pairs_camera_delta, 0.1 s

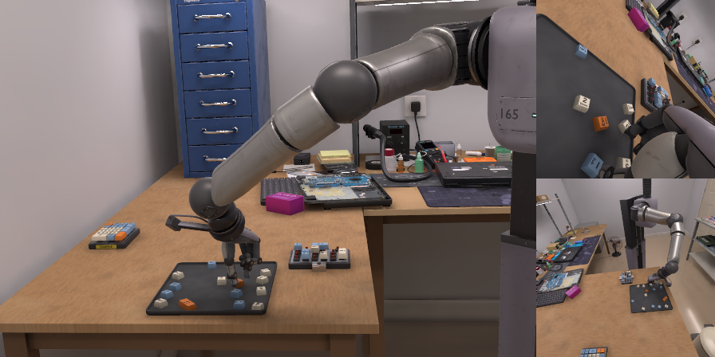R -51 182 1176, 6 97 22, 49 -22 85, 18, tips 13 18 104, 13 61 106, 5 37 62, -8 34 55. Base. Camera 464, -5 -98 -21

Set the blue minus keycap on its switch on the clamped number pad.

position x=-9 y=+8 z=-7 rotation rx=-0.3 ry=-4.0 rz=-0.6 grip=+1 thumb thumb_x=+0 thumb_y=+0 thumb_z=+0 index index_x=+0 index_y=+0 index_z=+0 middle middle_x=+0 middle_y=+0 middle_z=+0 ring ring_x=+0 ring_y=+0 ring_z=+0 | base forward=+0 left=+0 turn_left=+0.0
